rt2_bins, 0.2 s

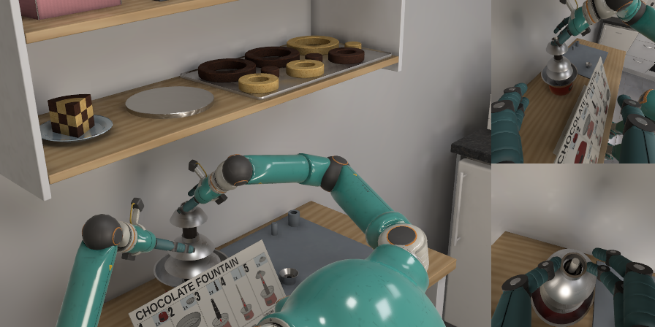R 577 -54 1198, 78 7 -62, 24 -95 20, 38, tips 0 -25 146, 12 36 147, -12 25 148. L 385 181 1254, 35 -75 -56, -91 -42 0, 126, tips 0 75 145, 12 -74 147, -12 -74 147. Base. Camera -709 924 2002, 67 -62 -40, -69 -72 -4

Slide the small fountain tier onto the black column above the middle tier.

0 128 128 123 128 128 128 207 128 128 128 128 128 128 128 128 128 128 128 128 128 128 128 0 128 128 128 128 128 128 128 128 128 128 128 128
